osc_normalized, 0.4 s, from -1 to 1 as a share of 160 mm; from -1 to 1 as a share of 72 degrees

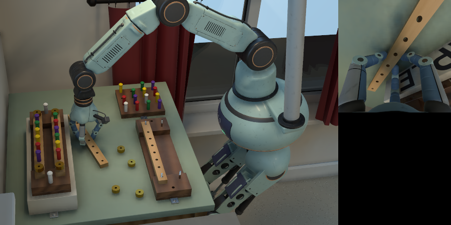R 569 66 18, 1 0 -100, 96 27 1, 32, tips 0 -27 146, 18 12 146, -18 12 146. Base. Camera 659 1476 1155, -21 -78 -59, -97 22 5

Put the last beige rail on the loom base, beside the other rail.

[-0.129, 0.063, 0.224, 0.002, 0.007, -0.014, 0.77, 0.000, 0.000, 0.000, 0.007, -0.005, -0.001, -0.007, -0.005, -0.001, 0.000, 0.000, 0.000]
